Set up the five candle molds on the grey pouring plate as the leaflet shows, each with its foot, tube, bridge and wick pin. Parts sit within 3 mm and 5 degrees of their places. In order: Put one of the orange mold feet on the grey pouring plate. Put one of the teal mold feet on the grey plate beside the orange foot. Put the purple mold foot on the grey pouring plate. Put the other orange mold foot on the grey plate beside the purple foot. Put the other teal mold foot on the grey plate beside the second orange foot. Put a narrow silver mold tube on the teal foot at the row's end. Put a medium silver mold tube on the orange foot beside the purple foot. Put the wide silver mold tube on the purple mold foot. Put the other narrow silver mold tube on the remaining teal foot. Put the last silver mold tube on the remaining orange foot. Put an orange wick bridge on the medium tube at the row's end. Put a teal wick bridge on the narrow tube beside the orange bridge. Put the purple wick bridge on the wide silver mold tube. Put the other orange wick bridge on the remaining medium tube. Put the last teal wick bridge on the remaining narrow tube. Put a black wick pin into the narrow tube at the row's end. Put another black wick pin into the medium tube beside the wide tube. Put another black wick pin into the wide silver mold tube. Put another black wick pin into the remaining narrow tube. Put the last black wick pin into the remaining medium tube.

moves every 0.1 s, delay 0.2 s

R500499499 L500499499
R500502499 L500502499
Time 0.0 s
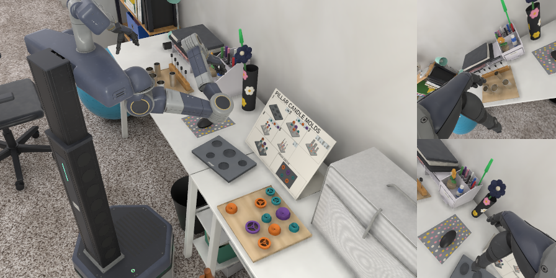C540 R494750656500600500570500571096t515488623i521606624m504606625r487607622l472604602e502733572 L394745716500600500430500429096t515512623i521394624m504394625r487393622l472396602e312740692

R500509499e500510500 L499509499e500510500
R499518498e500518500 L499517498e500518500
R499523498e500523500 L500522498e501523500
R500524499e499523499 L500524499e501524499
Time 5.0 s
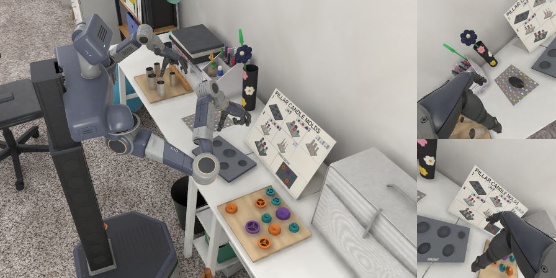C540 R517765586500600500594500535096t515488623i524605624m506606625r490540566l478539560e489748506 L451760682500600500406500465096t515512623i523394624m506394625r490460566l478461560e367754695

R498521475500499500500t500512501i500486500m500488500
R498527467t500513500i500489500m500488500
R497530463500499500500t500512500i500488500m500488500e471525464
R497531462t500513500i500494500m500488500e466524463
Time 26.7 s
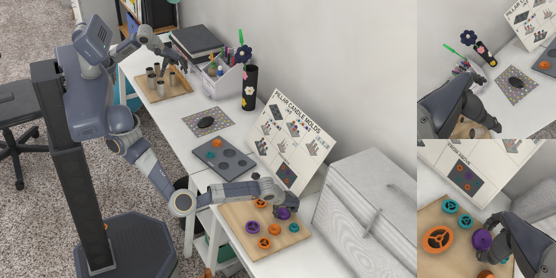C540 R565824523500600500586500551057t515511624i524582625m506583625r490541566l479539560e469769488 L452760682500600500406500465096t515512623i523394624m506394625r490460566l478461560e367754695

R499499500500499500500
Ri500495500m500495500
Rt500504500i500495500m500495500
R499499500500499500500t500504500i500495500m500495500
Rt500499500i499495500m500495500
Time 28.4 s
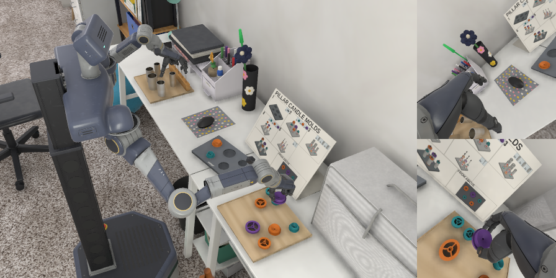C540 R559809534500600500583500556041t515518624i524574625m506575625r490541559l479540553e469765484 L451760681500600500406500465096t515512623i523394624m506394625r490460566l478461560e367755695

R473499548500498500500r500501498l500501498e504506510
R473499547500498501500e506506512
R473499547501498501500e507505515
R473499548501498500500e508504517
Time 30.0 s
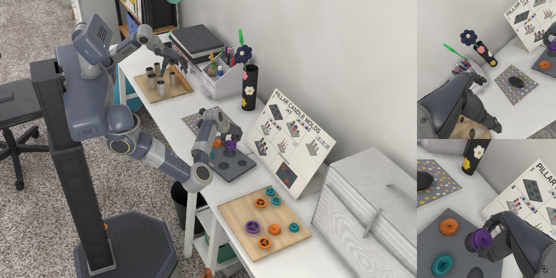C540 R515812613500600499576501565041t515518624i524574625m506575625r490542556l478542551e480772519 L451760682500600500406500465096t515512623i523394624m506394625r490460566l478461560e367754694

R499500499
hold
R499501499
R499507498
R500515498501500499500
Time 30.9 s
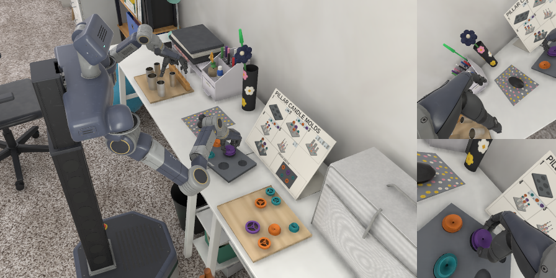C540 R515820613500600500576500565041t515518624i524574625m506575625r490542556l478542551e478775519 L451760682500600500406500465096t515512623i523394624m506394625r490460566l478461560e367754694

R499505499
hold
hold
Rt501509499i499496499m499495499
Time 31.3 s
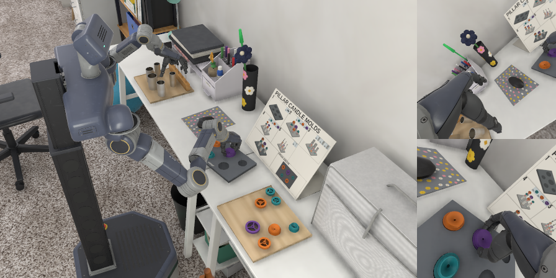C540 R515823613500600500576499565041t514518624i525574626m507575625r490543556l478542551e476777519 L451760682500600500406500465096t515512623i523394624m506394625r490460566l478461560e367754694

Rt500499500i500499500m500499500
R499500499500501500500t500499500i500502500m500502500
Rt500498500i500503500m500503500
Rt500497500i500504500m500504500
R500498499t500493500i500508500m500507500r500499502l500499501
R500489499t501495500m500505500r500499504l501497503
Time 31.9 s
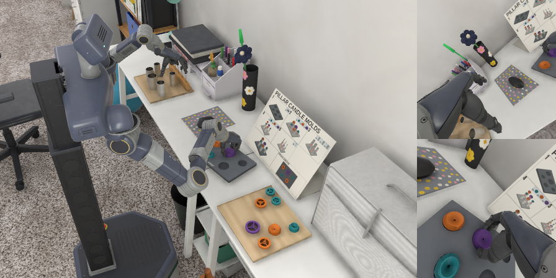C540 R515823613500600500577500564047t514515625i525577626m506578625r490543556l478542551e476777519 L451760682500600500406500465096t515512623i523394624m506394625r490460566l478461560e367754694

R500480497i499504500l500499504e507491498
R505478484t501500500r500499506l500499503e505491487
R510481468l501499505e499495476
R515488457r500499505e493498467
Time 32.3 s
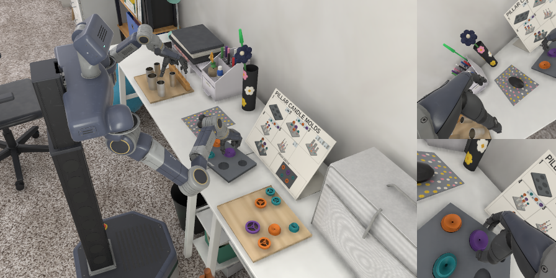C540 R516817610501600500577499564058t514510625i524583626m506583625r490541561l478540554e478774516 L451760682500600500406500465096t515512623i523394624m506394625r490460566l478461560e367754694

R517494451r500500502l501500504e489500464
R517497449500501501500r500500502e486500465
R517497449e485498467
R517496449500500500500e484497469
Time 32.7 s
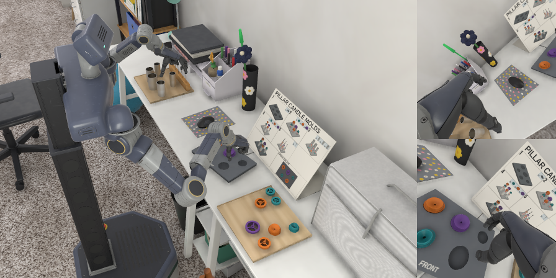C540 R524813590500600500577500564057t515511625i524583626m506583625r490541565l479539559e473774501 L452760682500600500406500465096t515512623i523394624m506394625r490460566l478461560e367755695

R517497449e484496471
R517497449e485495474
R517497449e486494477
R518496449e488493480
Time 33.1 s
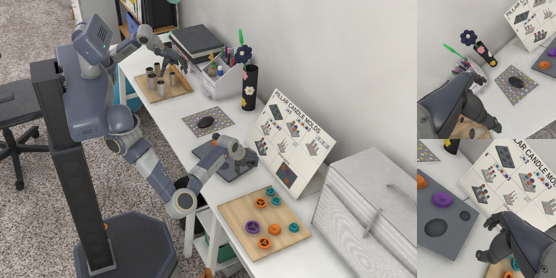C540 R531812567500600501577499564057t515511625i524583626m506583625r490541566l479539560e466773487 L451760682500600500406500465096t515512623i523394624m506394625r490460566l478461560e367754694

R518496450e489493482
R517497450e490493485
R517497449e492493487
R517497449e494493489
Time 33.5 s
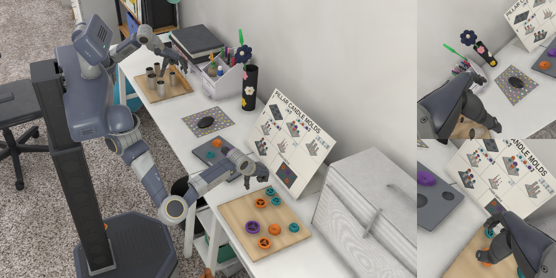C540 R540811545500600501577500564057t515511625i524583626m506583625r490541566l479539560e460770479 L452760682500600500406500465096t515512623i523394624m506394625r490460566l478461560e367754695

R517496449e497492491
R517496450e499491493
R517497450
R516499452
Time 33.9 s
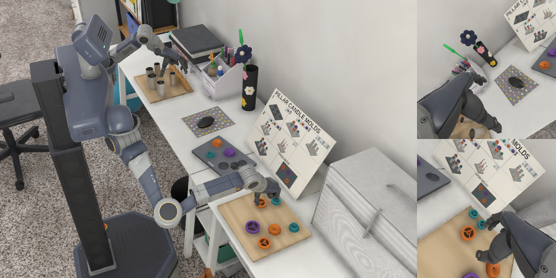C540 R548809522500600501577500564057t515511625i524583626m506583625r490541566l479539560e458766475 L452760682500600500406500465096t515512623i523394624m506394625r490460566l478461560e367754695

R514502458
R509508473
R503513488499501500500
R500509497
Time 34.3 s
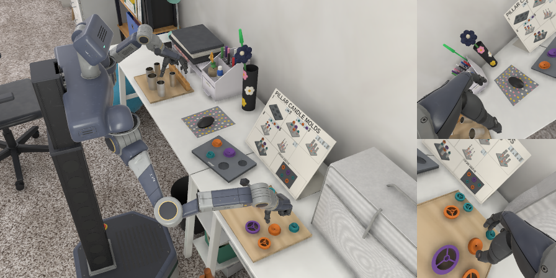C540 R554810505500600501577499564057t515511625i524583626m506583625r490541566l479539560e459764474 L452760681500600500406500465096t515512623i523394624m506394625r490460566l478461560e367754695

hold
hold
hold
hold
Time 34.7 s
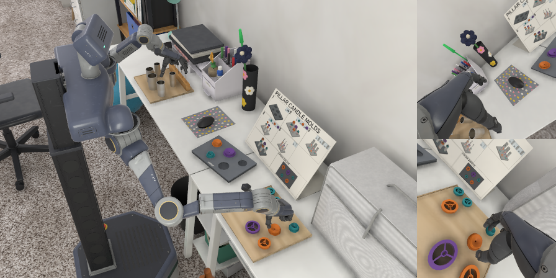C540 R554813504500600500578500563057t515511625i524583626m506583625r490541566l479539560e459765475 L452760681500600500406500465096t515512623i523394624m506394625r490460566l478461560e367754695

R499507500t500505500i500495500m500496500
R499514501
R499516501t500501500i500500499m500499500e500504503
R498516500t501506499i500498499m500497499r500500499l500500499e500503502
R499515500t500499500i500499500m500499500r500499500l500499500
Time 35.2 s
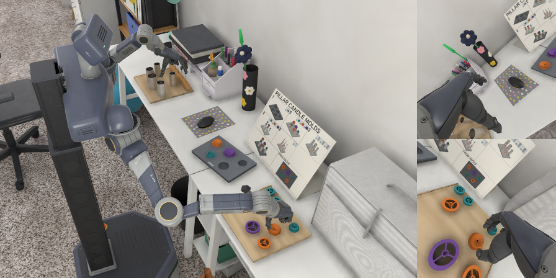C540 R554817504500600500578500563050t515514625i524579626m506579625r490541566l479539560e459767476 L452760681500600500406500465096t515512623i523394624m506394625r490460566l478461560e367754695

R499512500t500504500i500497501m500498500r500500499l500500499
R499506500t500499500i500500501m500500501r500500501l500500501
hold
hold
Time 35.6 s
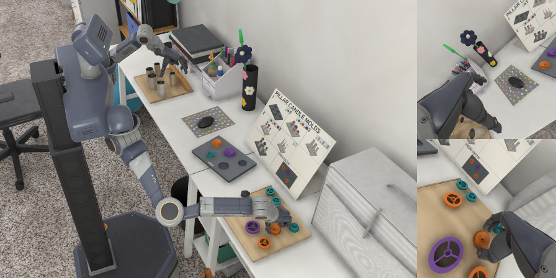C540 R554824504500600500578500563047t515516624i524578626m506578625r490540565l479539559e459769477 L452760681500600500406500465096t515512623i523394624m506394625r490460566l478461560e367754695

hold
R499499500500499500500t500505500i500494499m500494499
hold
Ri500494500m500494500
R499499500501499500500t500504500i500496500m500495500
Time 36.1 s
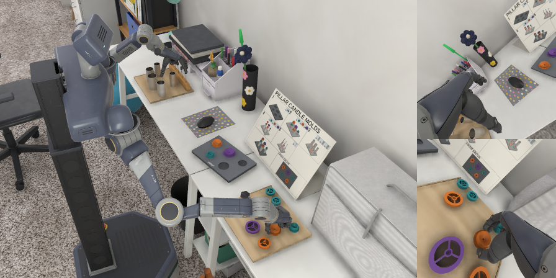C540 R554824504500600500577500564042t515518624i524575625m506575625r490540567l478539560e459768477 L452760681500600500406500465096t515512623i523394624m506394625r490460566l478461560e367754695

Ri500496500m500501500
Rt500499500i500495500m500501500
Rt500501500i499500500m500499500
R500499500500499500500t501507499i499497499m500495499r500500499l501500499
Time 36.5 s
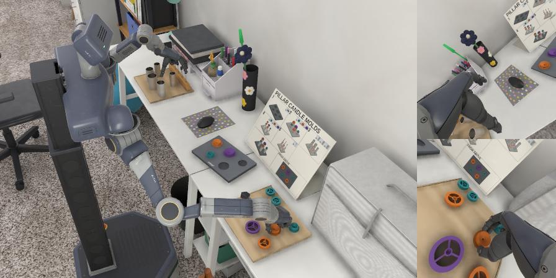C540 R554824504500600501576500564036t515520625i524570625m506573625r490540567l478539560e459768477 L452760681500600500406500465096t515512623i523394624m506394625r490460566l478461560e367754695

Rt501515497i499495498m500493498r500500497l501500497
R499498500t501513497i500495499
R499490500500499500500t501512498i500494499m500494499r500500497l501500497
R497482502500497500500r500500497l501500497
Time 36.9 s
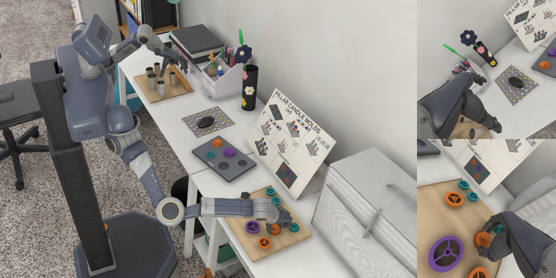C540 R554824504500600501576500565034t515521624i523570625m506571625r490540565l479539559e460768478 L452760682500600500406500465096t515512623i523394624m506394625r490460566l478461560e367754695

R490481516500495499500m500494498
R483486531500494499500r500500497l500500498
R478491540500494500500r500500497l500500498e493503497
R476493544500493501500
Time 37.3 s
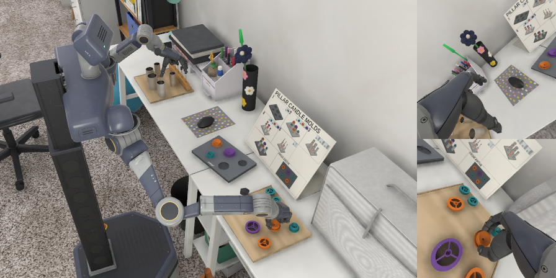C540 R552818507500600501573499568033t515522624i524570625m507570625r490540562l479539555e459767476 L452760681500600500406500465096t515512623i523394624m506394625r490460566l478461560e367754695

R475494545500493500500t501513498i499494499r500501497l500501498
R476495544500493500500t500512498
R476495544500493500500e502503504
R476495545500493500500r500501499l500501499e504501504
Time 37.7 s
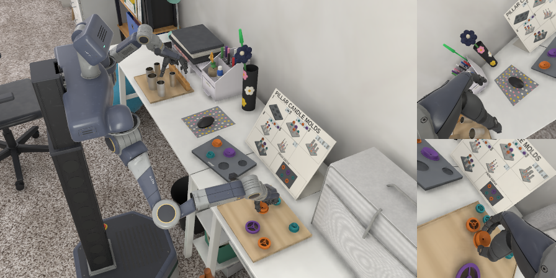C540 R542815526500600500566500575033t515522624i524569625m507570625r490540559l479539553e456770476 L452760682500600500406500465096t515512623i523394624m506394625r490460566l478461560e367754695

R476495544500493500500e506502506
R475495544501493500500e508503509
R475494544501493501500t501512498r499501499l500501499
R476494544501492501500
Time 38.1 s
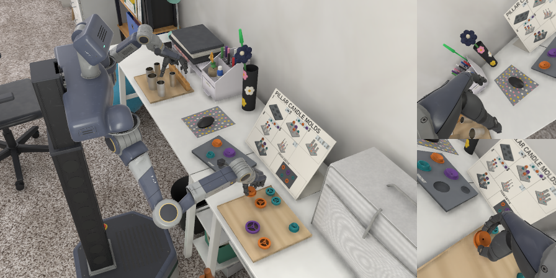C540 R532813546500600500557500582033t515522624i524569625m507570625r490542557l478541551e457771478 L452760682500600500406500465096t515512623i523394624m506394625r490460566l478461560e367754694

R476495545500492500500
R476495544500493500500e516499515
R476494544501493500500e517498516
R476495544501493500500e518499520
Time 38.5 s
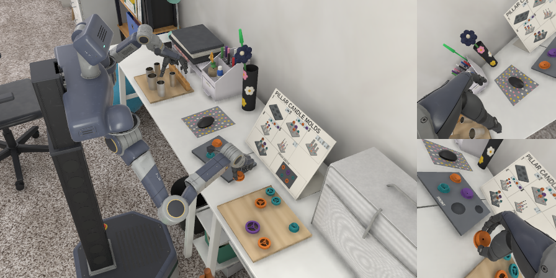C540 R520810569500600500546500589033t515522625i524569625m507570625r489542556l478542551e464772485 L452760682500600500406500465096t515512623i523394624m506394625r490460566l478461560e367754694

R477498541500493500500e517500522
R480501535500494499500e514500521
R487507522500495499500
R494512510501496500500
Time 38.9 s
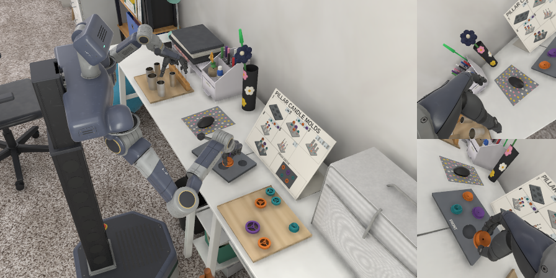C540 R510809588500600500536500593033t515522625i524569625m507570625r489542556l478542551e471772494 L452760682500600500406500465096t515512623i523394624m506394625r490460566l478461560e367754695

R498508502
R499502499
hold
hold
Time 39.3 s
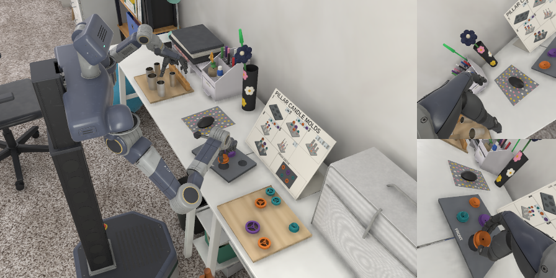C540 R507813592500600501532499595033t515522625i524569625m507570625r489542556l478542551e471773496 L452760682500600500406500465096t515512623i523394624m506394625r490460566l478461560e367754694

R500508500
R501517500499501500500
R501519500
R500517500t502512498m499495499r500501500
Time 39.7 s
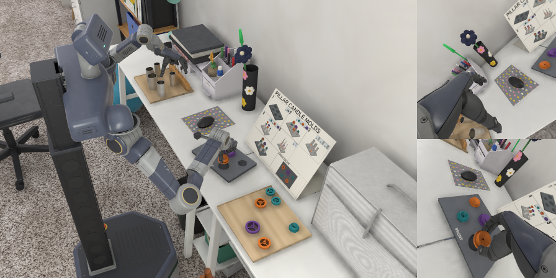C540 R508815592500600501532500595033t515522625i524569625m507570625r489542556l478542551e470775496 L451760682500600500406500465096t515512623i523394624m506394625r490460566l478461560e367754694

R500514499
R500510499
R499505499
hold
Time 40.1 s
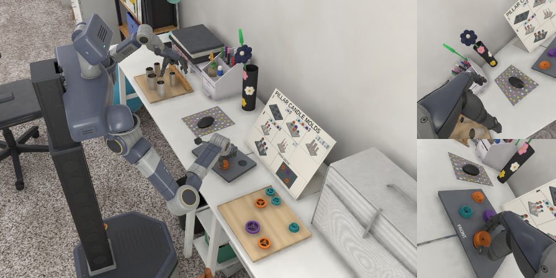C540 R508823592500600500533500594033t516522625i524570625m506570625r490543556l478542551e468777497 L452760682500600500406500465096t515512623i523394624m506394625r490460566l478461560e367754694

Rt501514497m500494499
Rt501516496i499492498m500494498
Rt501513497i499494498m500495498
Rt500504500i500498500m500498500
Rt500499500i500501500m500501500
R499500499500501500500t500498500i500502500m500502500
Rt500497500i500503500m500504500
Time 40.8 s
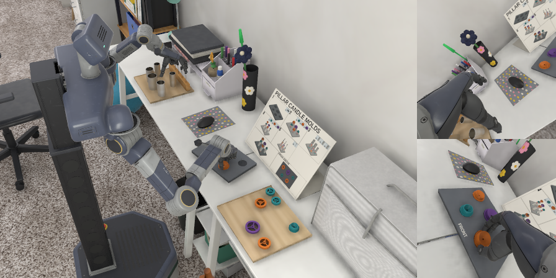C540 R508823592500600500533500594033t516522625i524570625m506570625r490543556l478542551e468778497 L451760682500600500406500465096t515512623i523394624m506394625r490460566l478461560e367754694

Rt500496500i500504500m500505500
R500498499499501500500t500495500i500507500m500508501r500498503l500498504
R500491500m500507501r500497504l500499503
R501482498500502500500i500503500m501503500r500498506l501498505
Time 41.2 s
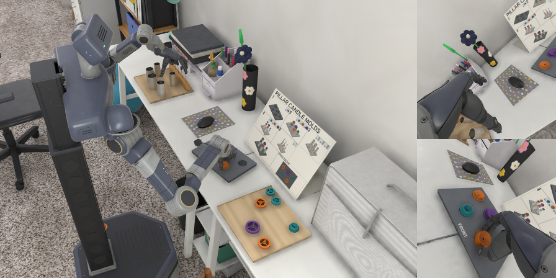C540 R508823592500600500534500594042t516518625i524574625m506575625r490543556l478542551e468778497 L452760682500600500406500465096t515512623i523394624m506394625r490460566l478461560e367754694

R507478488500506500500m501500500e503491492
R516480477500509500500t499500500l501500502e500491486
R523487467500511500500m500499500r500500502l500500502e495494484
R528493462501512500500r500500502e491497483
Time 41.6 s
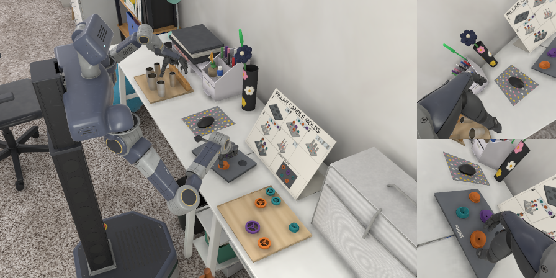C540 R511816589500600499540501592049t516515625i524578625m507579625r490540562l478539556e469774494 L451760682500600500406500465096t515512623i523394624m506394625r490460566l478461560e367754694

R530496459500512500500r500500502l500500502e491497484
R530497459500511500500r500500502e492496486
R529497459500511500500l501500502e493495488
R529496459500512500500e495495490
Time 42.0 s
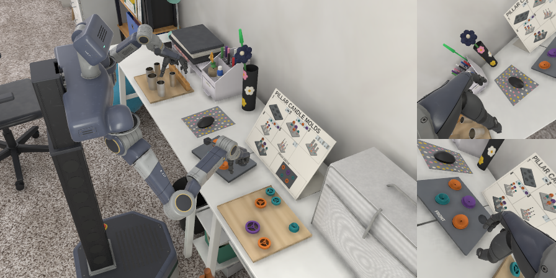C540 R523813572500600500556500583048t515515625i524578625m507578625r490540565l478539558e465773487 L452760682500600500406500465096t515512623i523394624m506394625r490460566l478461560e367754695

R530496460500512499500e497495491
R530496460499511499500
R529496459499512500500
R529496459500512500500
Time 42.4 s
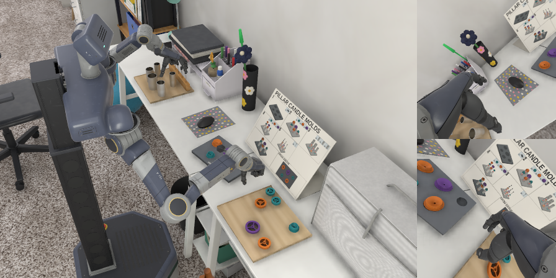C540 R537812554500600500570500572048t515515625i524578625m507578625r490540566l479539560e463771482 L451760682500600500406500465096t515512623i523394624m506394625r490460566l478461560e367754695

R529497460500511500500e503491496
R529496460500511499500e506489496
R529496460500512499500e507490498
R529496459500512500500e509490501
